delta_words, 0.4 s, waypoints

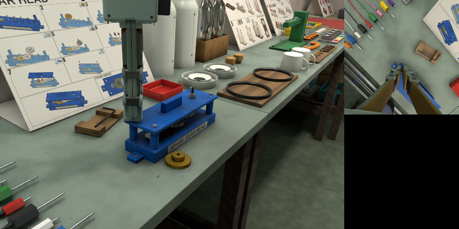R -62 239 536, 0 100 0, -6 0 100, 7. Base. Camera 331, 2 42 91, 100 -4 0

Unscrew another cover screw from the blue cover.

R left 1 ccw 37 close 1 B500500500
